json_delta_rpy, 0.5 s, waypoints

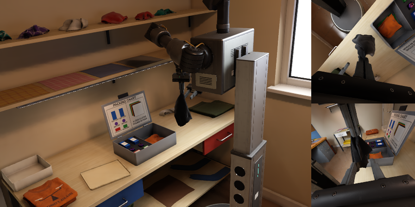R 398 -178 1039, -3 95 -31, 100 3 0, 40. L 389 -97 1104, 0 0 -100, 91 42 0, 2. Base. Camera -683 1385 1746, 62 -70 -36, -77 -64 -7

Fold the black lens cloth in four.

{"right": {"position": {"x": -9.1, "y": 14.5, "z": -2.2}, "rotation": {"roll": 0.0, "pitch": 0.0, "yaw": -5.0}, "grip": 0.22}, "left": {"position": {"x": -0.3, "y": 0.2, "z": -0.3}, "grip": 0.00}}
